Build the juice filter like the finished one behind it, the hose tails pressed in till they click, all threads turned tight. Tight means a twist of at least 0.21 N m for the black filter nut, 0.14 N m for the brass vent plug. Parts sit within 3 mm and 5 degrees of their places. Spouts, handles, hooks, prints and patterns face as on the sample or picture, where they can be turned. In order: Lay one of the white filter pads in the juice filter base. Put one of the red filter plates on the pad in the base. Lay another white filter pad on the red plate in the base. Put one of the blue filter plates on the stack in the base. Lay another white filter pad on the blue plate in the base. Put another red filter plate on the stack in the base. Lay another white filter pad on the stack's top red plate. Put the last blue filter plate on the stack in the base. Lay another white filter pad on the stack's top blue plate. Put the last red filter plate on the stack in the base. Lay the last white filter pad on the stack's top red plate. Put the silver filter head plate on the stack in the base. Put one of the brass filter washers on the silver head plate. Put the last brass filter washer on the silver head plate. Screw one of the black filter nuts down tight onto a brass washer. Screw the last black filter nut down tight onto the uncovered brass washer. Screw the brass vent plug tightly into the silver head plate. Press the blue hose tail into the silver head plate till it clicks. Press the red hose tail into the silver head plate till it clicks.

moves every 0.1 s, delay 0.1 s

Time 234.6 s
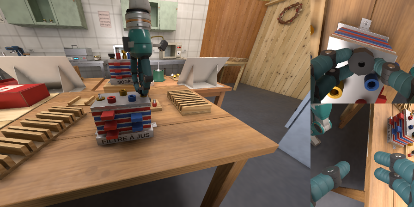C527 R573490244430567524472443577030t500476645i512523647m488523646e616510185 L493523328500600500538500407022t500521645i512480646m488483646e422441316 E528527

L499499500500514500500
L499499500500511500500e501497499
L500499500500510500500
L500499500500510500500t500474488i500522491m500517493
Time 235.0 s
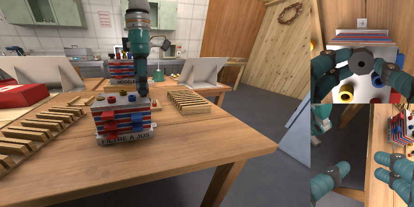C527 R573490244430567524472443577030t500476645i512523647m488523646e616510185 L493523328500600500514500401022t500520645i512479646m488483646e422442316 E528527

L500499500500510500500
L500499500500510500500
L500499500500510500500
L500499500500510500500
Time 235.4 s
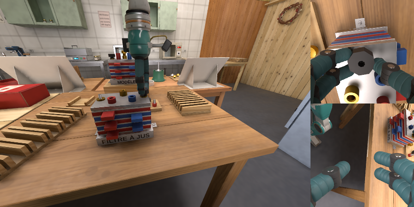C527 R573490244430567524472443577030t500476645i512523647m488523646e615510185 L493524328500600500501500400022t500520645i512479646m488483646e422442316 E528527

L500499500500510500500
L500499500500511500500
L500499500500511500500
L500499500500510500500
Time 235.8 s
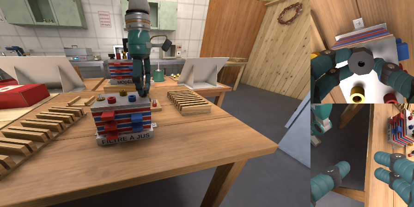C527 R573490244430567524472443577030t500476645i512523647m488523646e615510185 L493524328500600500487500401022t500520645i512479646m488483646e421442316 E528527

L500499500500510500500
L500499500500511501500
L500499500500511501500
L501499500500510500500
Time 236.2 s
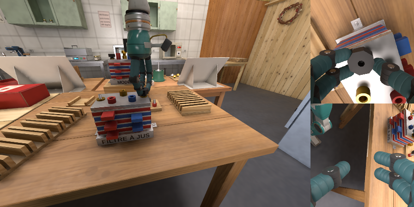C527 R573490244430567524472443577030t500476645i512523647m488523646e615510185 L493524328500600500473500404022t500520645i512479647m488483646e421443316 E528527

L501499500500510500500
L500499500500511500500
L501499500500511500500
L501499500500510500500
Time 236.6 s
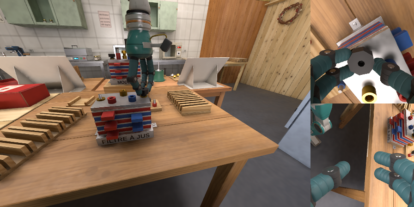C527 R573490244430567524472443577030t500476645i512523647m488523646e615510185 L493524328500600500460500408022t500520645i512479647m488483646e421443316 E528527

L501499499500510500500t500475489i500523491m500515494e500496499
L501499499500511500500
L501499499500512500500
L501499499500518500500
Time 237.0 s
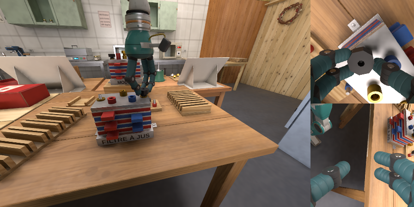C527 R573490244430567524472443577030t500476645i512523647m488523646e615510185 L493524328500600500448500415022t500520645i512478647m488483646e422443316 E528527

L501499499500525500500
L501499499500529500500
L501499499500530500500
L501499499500530500500
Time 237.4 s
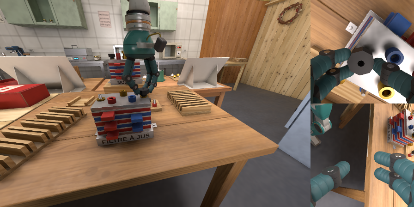C527 R573490244430567524472443577030t500476645i512523647m488523646e615510185 L493524329500600500424500435022t500520645i512478647m488483646e421444316 E528527

L501499499500529500500e500499500
L500500499500489500500
hold
hold
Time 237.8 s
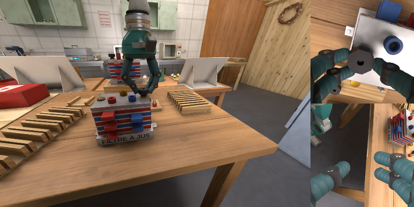C527 R573490244430567524472443577030t500476645i512523647m488523646e616510185 L493524329500600500409500460022t500520645i512477647m488484646e421444316 E528527

hold
hold
L501500499500500500500t500488495i500513496m500507497
Lt500501500i500501500m500501500
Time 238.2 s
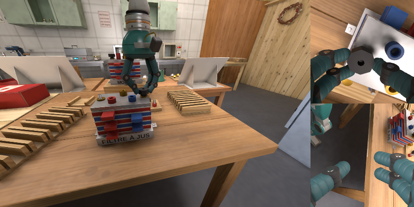C527 R573490244430567524472443577030t500476645i512523647m488523646e616510185 L493524329500600500417500444021t500520645i512478647m488484646e421444316 E528527

L501499499500501500500t500501500i500499500m500499500
Lt500502500i500497500m500497500
L500497498t500502500i500496500m500496500
L500495499t500505500i500495500m500491500
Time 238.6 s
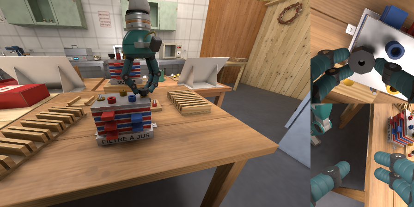C527 R573490244430567524472443577030t500476645i512523647m488523646e615510185 L493524329500600500416500446026t500523645i512476647m488482646e421444316 E528527

L500492500t500506500i500497500m500490500
L499489500t500504500i500499500
L499488500m500497500
L500488500500499500500
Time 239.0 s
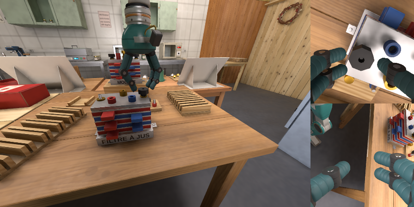C527 R573490244430567524472443577030t500476645i512523647m488523646e615510185 L493520329500600501416500446039t500528645i512472647m488472646e420443316 E528527

L500486503500494500500m500501500
L500486508500486500500
L500491515499475500500
L500499521499467500500
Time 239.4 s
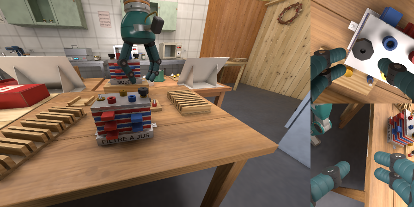C527 R573490244430567524472443577030t500476645i512523647m488523646e615510185 L493514330500600501422501437039t500528645i512472647m488472646e420441315 E528527

L500505524500462500500
L500509524500460500500e508501502
L500511523500460500500
L500512522500460500500
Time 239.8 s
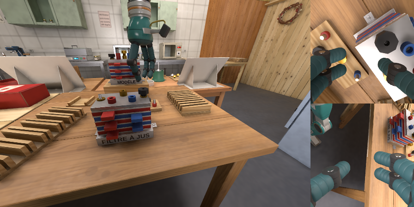C527 R573490244430567524472443577030t500476645i512523647m488523646e615510185 L493516340500600500465500406039t500528645i512472647m488472646e423442316 E528527

L500515522500459500500
L500514522501459500500
L500515521501459500500
L500515520500459500500e511505504
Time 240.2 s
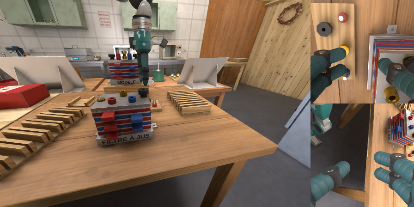C527 R573490244430567524472443577030t500476645i512523647m488523646e615510185 L492522349500600500524500403039t500528645i512472647m488472646e427445318 E528527

L500515520500459500500e512505503
L500516520500459500500e512508503
L500515520501459499500e511509503
L500519519500460500500e512511504
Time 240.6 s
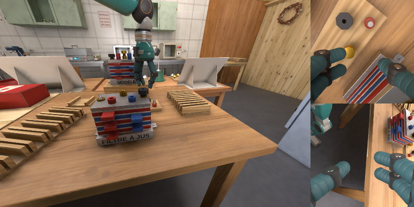C527 R573490244430567525472443577030t500476645i512523647m488523646e615510185 L493528358500600500575500434039t500528645i512472647m488472646e432448319 E528527

L500518519500461500500e513511504
L500518518500464500500
L500515514501472500500
L500515509500480500500
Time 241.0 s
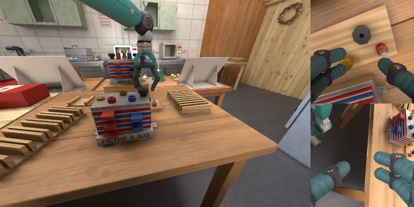C527 R573490244430567524472443577030t500476645i512523647m488523646e616510185 L492535365500600499598500479039t500528645i512472647m488472646e437452321 E528527

L500509505500490500500
L500503502500497500500
hold
hold
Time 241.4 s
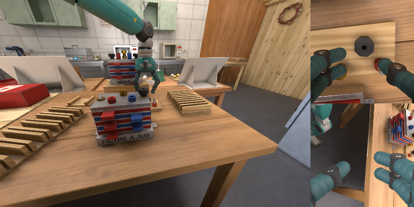C527 R573490244430567524472443577030t500476645i512523647m488523646e615510185 L492540368500600499600500504039t500528645i512472647m488472646e440455321 E528527

hold
L501506502
L502513504501500500500
L502519504
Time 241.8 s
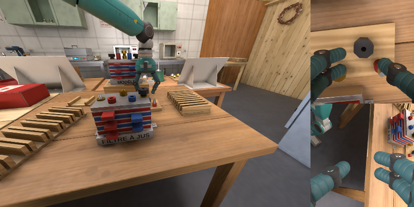C527 R573490244430567524472443577030t500476645i512523647m488523646e615510185 L493542369500600499600500504039t500528645i512472647m488472646e440456322 E528527

L502521504
L502520502
L501516501
L500509500
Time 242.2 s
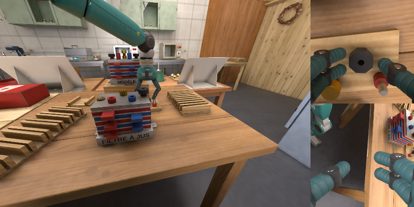C527 R573490244430567524472443577030t500476645i512523647m488523646e615510185 L493550370500600500600500504039t500528645i512472647m488472646e443461322 E528527

hold
hold
Lt500497500i500505499m500504500
Lt500496500i500506499m500505500
Lt500496500i500505500
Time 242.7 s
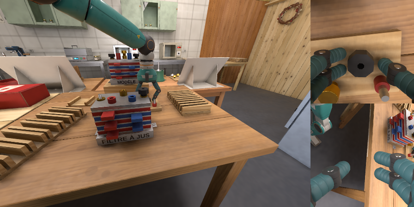C527 R573490244430567524472443577030t500476645i512523647m488523646e615510185 L493552370500600500600500504038t500528645i512473647m488473646e444463322 E528527

Lt500496500i500504500m500505500
Lt500496500i500504500m500505500
Lt500496500i500504500
Lt500494499i500505499m500504499
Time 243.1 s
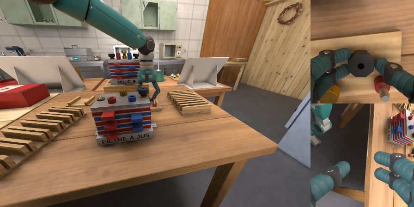C527 R573490244430567524472443577030t500476645i512523647m488523646e615510185 L493552370500600500600500504027t500523645i512479647m488479647e444463322 E528527

Lt500480492i500515495m500515495
Lt500469483i500524489m500525489
Lt500471485m500524490
Lt500472486i500524490
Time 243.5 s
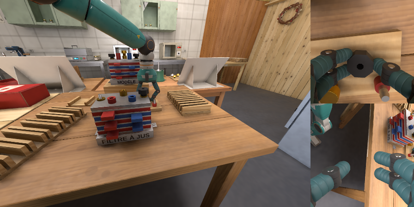C527 R573490244430567524472443577030t500476645i512523647m488523646e615510185 L493552370500600500600500504023t500520644i512480646m488480646e444463322 E528527

Lt500473487
Lt500474488i500523491
L500499500
L500493500
L500484500
L499477498500494499500
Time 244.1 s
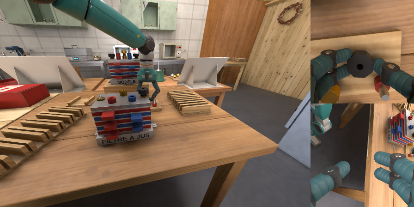C527 R573490244430567524472443577030t500476645i512523647m488523646e615510185 L493551370500600500600500504023t500520644i512480646m488480646e443462322 E528527

L497473495500485499500
L492475489500474500500
L489477483499466500500
L486480480499461500500e479475494
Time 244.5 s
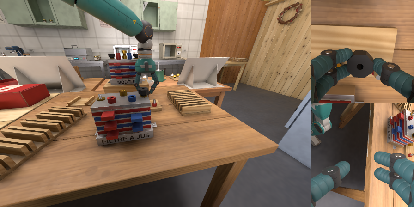C527 R573490244430567524472443577030t500476645i512523647m488523646e615510185 L492540368500600501597499525023t500520644i512480646m488480646e438454321 E528527

L485480479499458500500e479474492
L485481479499457500500t500475489m500523491
L485483478499457500500
L485483478499458500500
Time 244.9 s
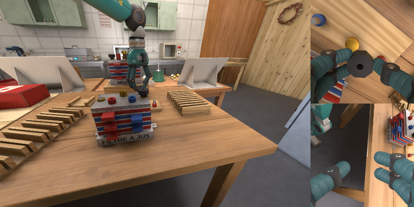C527 R573490244430567524472443577030t500476645i512523647m488523646e615510185 L486532359500600501566499575023t500520644i512480646m488480646e428444318 E528527

L485483478499458500500
L484483478499457500500i500522492
L484484477499457500500i500521492m500522491e479483487
L484485477499457500500t500475489e478484486
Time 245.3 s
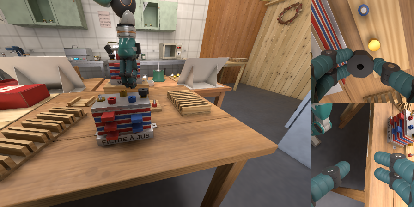C527 R573490244430567524472443577030t500476645i512523647m488523646e615510185 L480525351500600501517499599023t500520644i512480646m488480646e419437314 E528527

L484485477499457500500e478487486
L483486477499457500500e479490486
L484485477499457500500
L483487476499457500500
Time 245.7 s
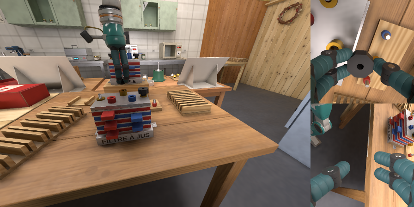C527 R573490244430567524472443577030t500476645i512523647m488523646e615510185 L473518341500600501456499590023t500520644i512480646m488480646e409431308 E528527

L483491475499458500500
L483493475499459500500t500476490
L483497476499462500500
L487504482499471500500
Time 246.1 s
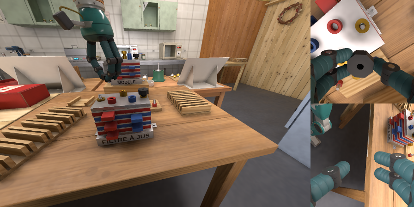C527 R573490244430567524472443577030t500476645i512523647m488523646e615510185 L465513330500600501408500540023t500520645i512480646m488480646e399430301 E528527

L492510489499480500500
L496509495499489500500i500520492m500521492
hold
hold
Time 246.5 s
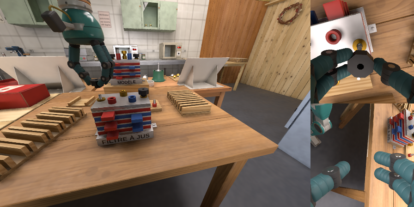C527 R573490244430567524472443577030t500476645i512523647m488523646e615510185 L460515324500600500400500509023t500521645i512480646m488480646e394432298 E528527

hold
L501501500t500477490m500520492e503496500
L501503499
L501504498
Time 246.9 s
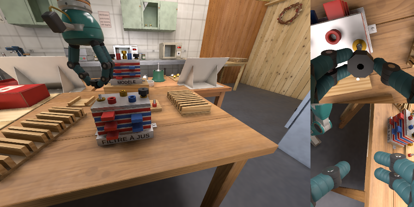C527 R573490244430567524472443577030t500476645i512523647m488523646e615510185 L460516324500600500400500508023t500521645i512480646m488480646e394431298 E528527

L500505497
L500505497
L501505498
L501505499500499500500
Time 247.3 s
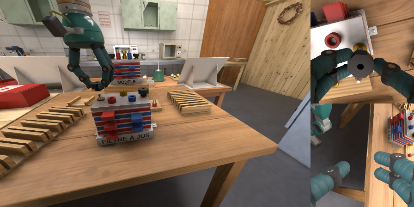C527 R573490244430567524472443577030t500476645i512523647m488523646e615510185 L461517323500600500400500508023t500521645i512480646m488480646e395431298 E528527

L501505499
L501506499
L500506499
L500506500
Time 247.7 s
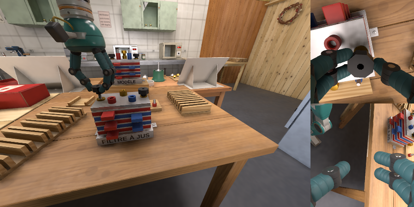C527 R573490244430567524472443577030t500476645i512523647m488523646e615510185 L461520323500600500400500507023t500521645i512480646m488480646e396431299 E528527

L500505500
L500505500
L500505500
L500504501
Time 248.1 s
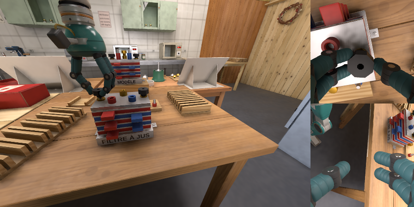C527 R573490244430567524472443577030t500476645i512523647m488523646e615510185 L461522322500600500400500508023t500521645i512481646m488480646e396432300 E528527

L500500500t500476489m500521492
hold
hold
hold
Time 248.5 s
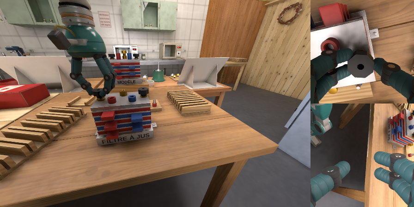C527 R573490244430567524472443577030t500476645i512523647m488523646e615510185 L461522322500600500400500508023t500521645i512481646m488480646e396432300 E528527

hold
hold
L500500501501522500500
L501500501501544500500
L501501500501554501500
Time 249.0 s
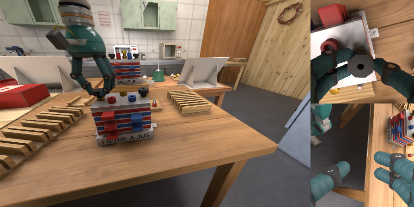C527 R573490244430567524472443577030t500476645i512523647m488523646e615510185 L461522322500600500402500519023t500521645i512481646m488480646e396432300 E528527

L501501500501556501500e502499501
L501500500500557500500
L501500499500557500500
L501501499500557500500
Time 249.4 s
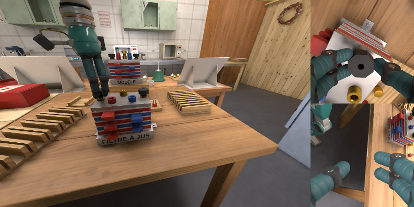C527 R573490244430567524472443577030t500476645i512523647m488523646e615510185 L461522323500600500446500584023t500521645i512481646m488481646e396433300 E528527

L501501498501557500500e501501500
L500500498501557500500
L500500498500557500500
L500501498500557501500e500500500
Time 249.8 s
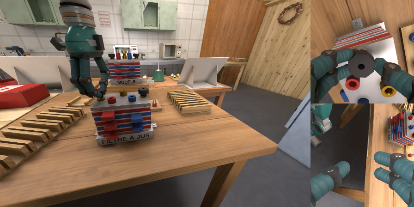C527 R573490244430567524472443577030t500476645i512523647m488523646e615510185 L462522323500600501526499596023t500522645i512481646m488481646e396434300 E528527

L499501497501557500500
L499500497501557500500
L499500497500557501500t500474488e500500500
L498501498500556501500
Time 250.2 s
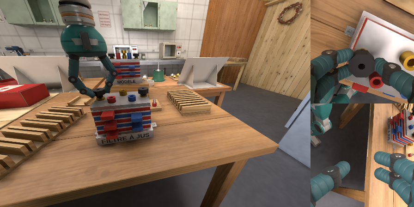C527 R573490244430567524472443577030t500476645i512523647m488523646e616510185 L462522322500600501589499545023t500522645i512481646m488481646e395434300 E528527

L498501498500556500500
L497500498500557500500
L497500498500557501500e499501499
L497501499500557501500
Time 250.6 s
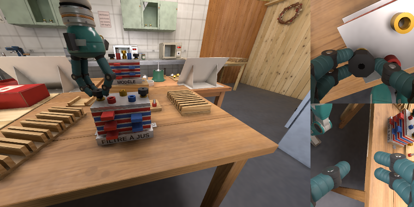C527 R573490244430567524472443577030t500476645i512523647m488523646e615510185 L462522322500600501593500464023t500522645i512481646m488481646e395435300 E528527

L497500499500556501500
L497500499500556500500e498501498
L497501500500557500500
L497500500500557500500
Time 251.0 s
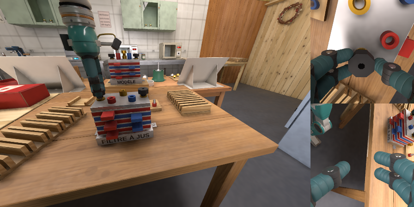C527 R573490244430567524472443577030t500476645i512523647m488523646e615510185 L462522322500600501536500407023t500522645i512481646m488481646e395435300 E528527

L497500500500557501500e499500499
L497501501501556501500
L498500501501556500500
L498500501500551500500e500501499
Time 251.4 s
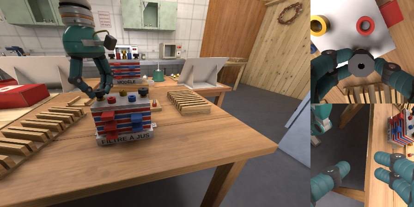C527 R573490244430567524472443577030t500476645i512523647m488523646e615510185 L461523322500600500455500410023t500522645i512481646m488481646e394436300 E528527

L498500501500542501500t500480492i500515494m500515494
L498500501500525501500t500493498i500505498m500505498
L498500501500507500500t500501500i500499500m500499500
L499500501500493500500t500502500i500499500m500499500
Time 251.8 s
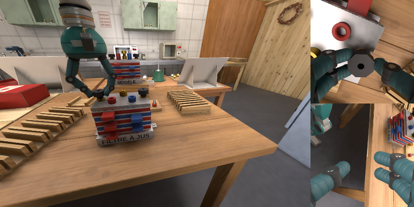C527 R573490244430567524472443577030t500476645i512523647m488523646e615510185 L461523322500600500413500451024t500522645i512480646m488480646e394436300 E528527

L499499501500483500500t500503500i500498500m500498500
L499499500500467500500t500504500i500497500m500497500
L499498499500453500500t500505500i500494500m500494500e500497500
L499499499500447500500t500503500i500494500m500495500
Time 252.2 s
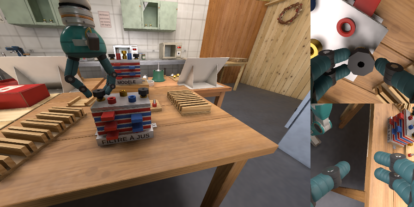C527 R573490244430567524472443577030t500476645i512523647m488523646e615510185 L461522322500600500428500431031t500525645i512477646m488477646e394437300 E528527

L500499500500445500500m500497500
L500501499499445500500i500499500e501499501
L501500500499445500500
L501500500500445499500i500501500
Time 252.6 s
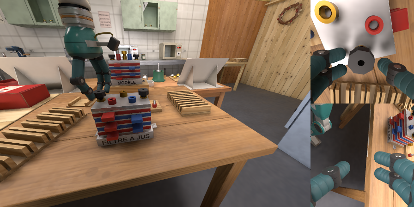C527 R573491244430567524472443577030t500476645i512523647m488523646e615511184 L461523322500600500499500400038t500528645i512472647m488473647e394436300 E528527

Re501500500 L500501499500445500500e501498500
L500500499500445500500
L501500500500445500500
L501499500500445500500e501497501
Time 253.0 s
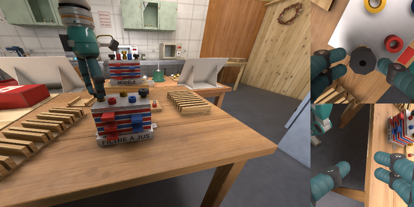C527 R573491244430567524472443577030t500476645i512523647m488523646e615510184 L461523322500600500572500430038t500528645i512472647m488473647e395436300 E528527

L500500500499444500500
L500500500499445499500
Re501501500 L501501500500445500500e501498500
L501500500500445500500
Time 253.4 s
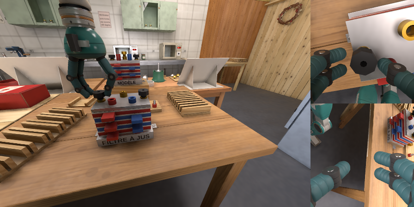C527 R573491244430567524472443577030t500476645i512523647m488523646e615511184 L461523322500600500600500504038t500528645i512472647m488473647e395436300 E528527

L501499500500445500500
L500499501500445500500e501498500
L500500501499445500500
L500500501499445500500
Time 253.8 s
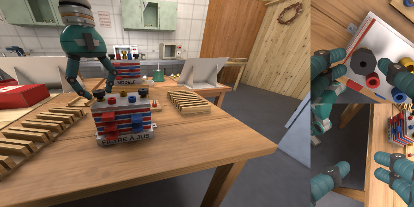C527 R573490244430567524472443577030t500476645i512523647m488523646e615510184 L461523322500600501566500575038t500528645i512472647m488473647e395435300 E528527

Re501501500 L500501500499445500500e502497500
L500500501500445500500
L500500501500445500500
L499499501500445500500
